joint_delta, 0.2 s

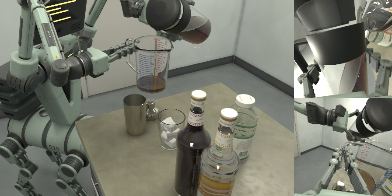R joints 163 -5 142 109 97 106 -120, 529 -189 1191, 44 90 0, 90 -44 0, 8. L joints 151 9 -124 89 -130 35 -138, 685 -110 1270, 93 -36 -2, -19 -44 -88, 101. Torso joints 251. Camera 859 -939 1529, -29 79 -54, 94 34 -1

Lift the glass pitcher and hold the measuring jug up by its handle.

R502499499502500501496492 L506499497499509497488491
